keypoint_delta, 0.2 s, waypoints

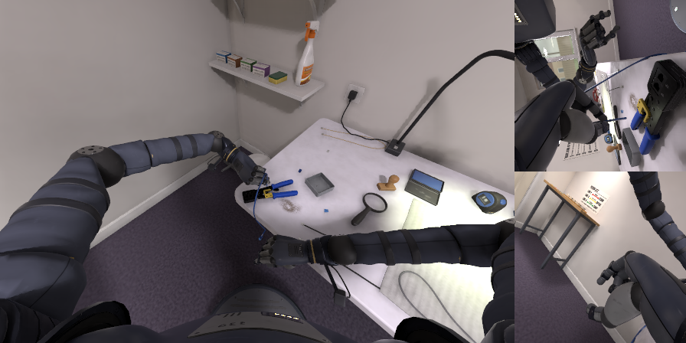R 20 564 123, -58 82 1, -82 -58 2, 21, tips 15 22 124, 15 72 126, 6 43 74, -10 40 66, -21 39 59. L 33 487 375, 84 54 10, -19 11 98, 0, tips 15 -41 124, 16 -53 125, 6 -45 64, -10 -43 56, -22 -42 51. Base. Head 2 50. Camera 1323, 0 76 65, 100 0 0

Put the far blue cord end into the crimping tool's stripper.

R512483499504503500496498500t500500500i500500500m500500500r500500500l499500499 L500500500t502490497i502509497m500500500r500501500l500500500 B500500500
